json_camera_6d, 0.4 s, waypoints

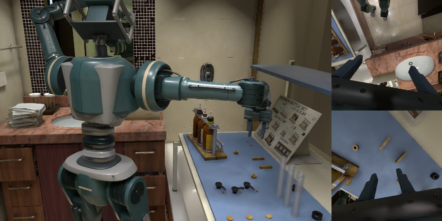R 407 110 1244, 0 96 28, 85 15 -51, 45. L -308 -355 1393, 0 96 28, -90 -12 41, 110. Base. Camera 1462, 0 -96 -28
{"right": {"position": [0.407, 0.110, 1.244], "rotation": [0.526, -0.235, 0.818, 0.850, 0.145, -0.506], "gripper": 0.045}, "left": {"position": [-0.308, -0.355, 1.393], "rotation": [-0.431, 0.253, -0.866, -0.903, -0.120, 0.414], "gripper": 0.110}, "base": [0.000, 0.000, 0.000]}

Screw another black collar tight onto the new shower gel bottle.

{"right": {"position": [0.468, 0.180, 1.172], "rotation": [0.081, -0.283, 0.956, 0.997, 0.023, -0.078], "gripper": 0.045}, "left": {"position": [-0.308, -0.355, 1.392], "rotation": [-0.431, 0.252, -0.867, -0.903, -0.120, 0.413], "gripper": 0.110}, "base": [0.000, 0.000, 0.000]}
